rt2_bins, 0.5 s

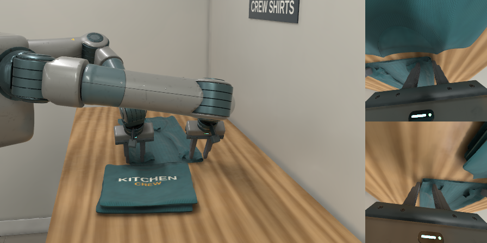R 708 -198 25, 30 49 -82, -81 58 5, 41. L 517 -65 25, 37 44 -82, -82 58 -5, 40. Base. Camera -449 -1255 564, 69 68 -26, 70 -71 0

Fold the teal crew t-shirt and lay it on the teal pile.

0 127 128 123 128 128 128 172 128 127 122 128 128 128 175 128 128 128
